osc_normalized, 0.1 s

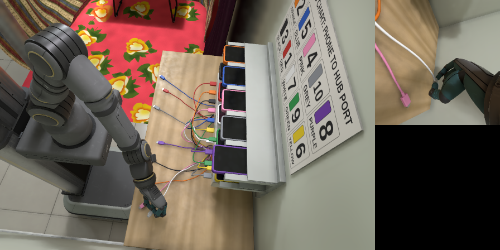R 372 -238 53, -22 -45 -86, 83 -56 8, 3, tips 14 27 90, 15 48 91, 6 37 55. Base. Camera 459 -325 832, -1 46 -89, 99 10 4

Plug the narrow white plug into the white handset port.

[-0.011, 0.099, 0.036, 0.004, 0.000, -0.060, 1.00, 0.003, 0.006, 0.000, 0.007, -0.006, 0.001, 0.000, 0.006, -0.006, 0.000, 0.000, 0.000]
